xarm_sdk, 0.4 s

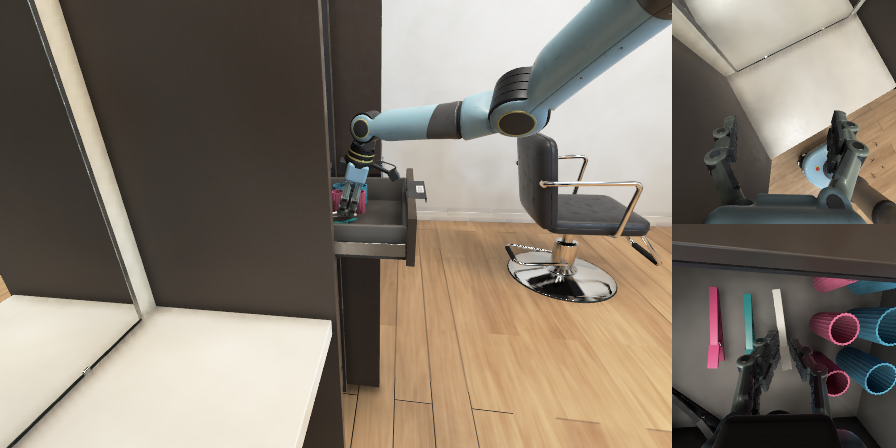R 483 -638 896, 28 -9 -96, 8 -99 11, 12. L 639 224 1119, 43 -30 -85, -51 -86 4, 104. Camera 343 207 1244, 18 -89 -41, -98 -17 -5
right.set_servo_cartesian([482.5, -638.1, 896.3, 173.4, -15.5, 6.2])
right.set_gripper_position(100)
left.set_servo_cartesian([639.3, 223.8, 1118.8, 177.1, -31.1, -29.2])
left.set_gripper_position(850)

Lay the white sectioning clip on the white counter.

right.set_servo_cartesian([475.1, -620.7, 964.9, 168.3, -14.4, 8.6])
right.set_gripper_position(0)
left.set_servo_cartesian([638.7, 224.0, 1119.1, 177.1, -31.2, -29.2])
